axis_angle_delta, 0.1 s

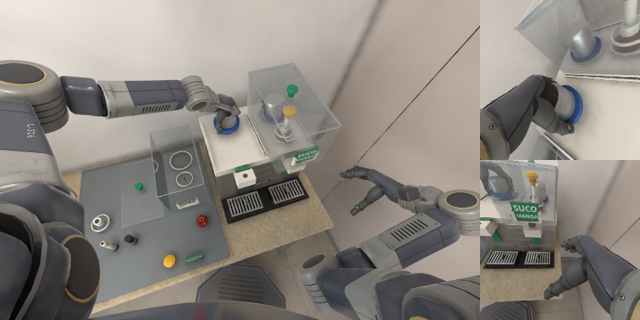R 383 -289 256, -3 50 -87, 100 6 0, 96, tips 15 -12 123, 21 106 124, 4 106 125, -13 107 122, -28 104 102. L 616 107 267, 2 0 -100, -93 37 -2, 87, tips 15 3 124, 20 -100 125, 4 -99 126, -13 -94 122, -28 -95 107. Base. Head 6 57. Camera 104 7 820, 54 5 -84, 10 -100 0

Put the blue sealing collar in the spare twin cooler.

right position: 0.0 0.0 0.0; rotation: 0.87 0.49 0.05 0.1
left position: 0.0 0.1 -0.4; rotation: 0.36 -0.88 0.32 0.1; gripper: 7.2; thumb: 0.1 -2.3 0.0; index: -0.1 1.5 0.2; middle: 0.0 0.8 0.1; ring: 0.0 0.0 0.0
base: 0.0 0.0 0.0
